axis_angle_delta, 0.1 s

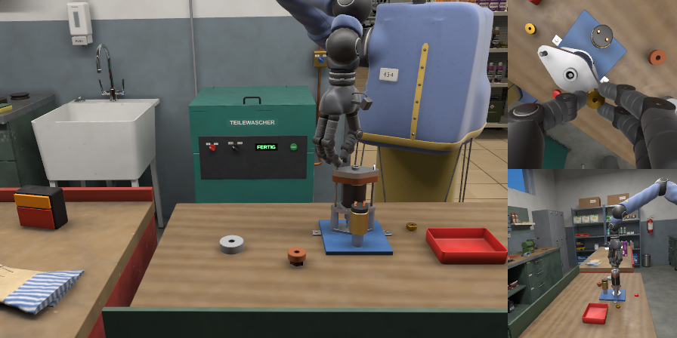R 688 9 216, 0 1 -100, 93 -36 0, 13, tips 0 -18 176, 15 17 178, -15 18 178. Base. Camera 1694 437 578, -78 -53 -34, -56 83 -2

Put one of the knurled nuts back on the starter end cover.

position: 0.0 0.0 -0.7; gripper: 0.0; thumb: 0.0 1.6 -0.7; index: 0.0 -1.3 -0.5; middle: 0.0 -1.3 -0.5
base: 0.0 0.0 0.0
